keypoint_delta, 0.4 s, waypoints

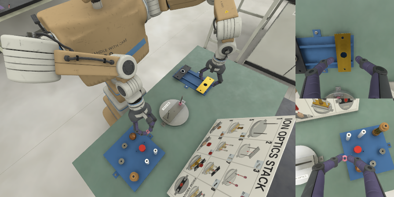R -30 566 188, 21 91 -35, -84 -1 -54, 10, tips 0 -13 145, 0 13 146. L 309 609 483, 0 100 0, 73 0 -68, 55, tips 0 36 146, 0 -36 147. Base. Camera 663, -4 85 53, 100 5 0

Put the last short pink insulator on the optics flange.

R521479537542491557580492551t500512495i500482492 L500500500499500499499499499i500499500 B500501500
